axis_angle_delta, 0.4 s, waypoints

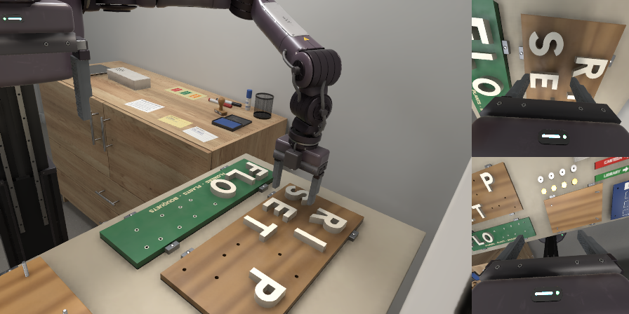R 433 -34 323, 0 0 -100, 0 -100 0, 110. L 456 461 58, 0 0 -100, 98 18 -1, 83. Base. Camera 851 -98 479, -65 60 -46, 65 76 9

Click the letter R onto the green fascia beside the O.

right position: 0.1 0.0 0.0
left position: 8.0 4.3 -0.8; rotation: 0.82 -0.56 0.10 0.3
base: 0.0 0.0 0.0
